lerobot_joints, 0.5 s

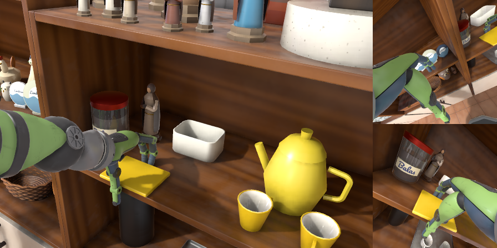R joints 29 -7 24 124 -50 6 32, 581 -328 -5, 34 0 -94, 94 0 34, 95, tips 15 -13 145, 23 97 144, 6 97 144. L joints -47 6 6 101 -44 69 62, 441 -5 123, 0 0 -100, -100 0 0, 118, tips 15 27 141, 23 -110 144, 6 -110 144. Torso joints 377. Camera 165 -686 408, 77 44 -46, 52 -85 6
{"right_j1.pos": 28.8, "right_j2.pos": -7.1, "right_j3.pos": 23.8, "right_j4.pos": 123.7, "right_j5.pos": -49.5, "right_j6.pos": 6.4, "right_j7.pos": 31.9, "right_grip.pos": 80, "right_thumb_x.pos": 14.7, "right_thumb_y.pos": -13.1, "right_thumb_z.pos": 145.1, "right_index_x.pos": 23.1, "right_index_y.pos": 96.5, "right_index_z.pos": 143.9, "right_middle_x.pos": 6.1, "right_middle_y.pos": 97.4, "right_middle_z.pos": 143.8, "left_j1.pos": -46.9, "left_j2.pos": 6.2, "left_j3.pos": 6.2, "left_j4.pos": 101.3, "left_j5.pos": -44.5, "left_j6.pos": 69.0, "left_j7.pos": 61.6, "left_grip.pos": 100, "left_thumb_x.pos": 15.1, "left_thumb_y.pos": 27.5, "left_thumb_z.pos": 140.9, "left_index_x.pos": 23.2, "left_index_y.pos": -110.2, "left_index_z.pos": 143.8, "left_middle_x.pos": 6.1, "left_middle_y.pos": -110.3, "left_middle_z.pos": 143.7, "t1.pos": 376.9}

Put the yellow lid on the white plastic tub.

{"right_j1.pos": 28.8, "right_j2.pos": -7.0, "right_j3.pos": 23.8, "right_j4.pos": 123.7, "right_j5.pos": -49.5, "right_j6.pos": 6.4, "right_j7.pos": 31.9, "right_grip.pos": 88, "right_thumb_x.pos": 14.6, "right_thumb_y.pos": -19.6, "right_thumb_z.pos": 142.0, "right_index_x.pos": 22.8, "right_index_y.pos": 100.2, "right_index_z.pos": 143.9, "right_middle_x.pos": 6.1, "right_middle_y.pos": 100.8, "right_middle_z.pos": 143.8, "left_j1.pos": -46.9, "left_j2.pos": 6.2, "left_j3.pos": 6.2, "left_j4.pos": 101.3, "left_j5.pos": -44.5, "left_j6.pos": 69.0, "left_j7.pos": 61.6, "left_grip.pos": 100, "left_thumb_x.pos": 15.1, "left_thumb_y.pos": 27.5, "left_thumb_z.pos": 140.9, "left_index_x.pos": 23.2, "left_index_y.pos": -110.2, "left_index_z.pos": 143.8, "left_middle_x.pos": 6.1, "left_middle_y.pos": -110.3, "left_middle_z.pos": 143.7, "t1.pos": 376.9}
